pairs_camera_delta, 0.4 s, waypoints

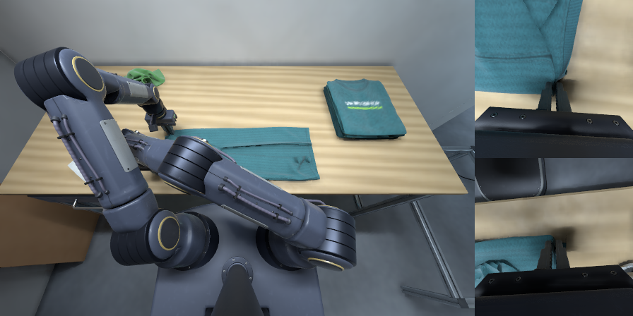R -315 58 727, 4 45 89, -100 2 4, 6. L -305 -120 818, 5 45 89, -100 2 4, 7. Base. Head 0 63. Camera 1492, 0 -45 -89

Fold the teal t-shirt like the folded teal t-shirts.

R: position x=+14 y=-12 z=-25 rotation rx=-0.1 ry=+0.3 rz=-0.2 grip=+1 | L: position x=+12 y=-12 z=-24 rotation rx=-0.3 ry=-0.3 rz=+0.2 | base forward=+0 left=+0 turn_left=+0.0
